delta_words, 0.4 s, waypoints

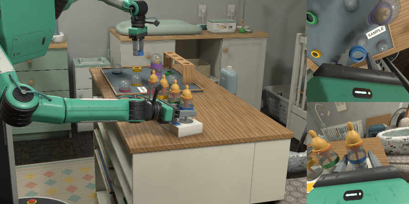R 126 468 1402, 88 14 46, 47 0 -88, 64. L -68 375 2005, 1 100 1, -41 1 -91, 53. Base. Camera 1385, 0 30 95, 100 -1 0

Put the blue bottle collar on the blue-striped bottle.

R right 0 L right 45 up 29 near 145 ccw 23 close 5 B500500500
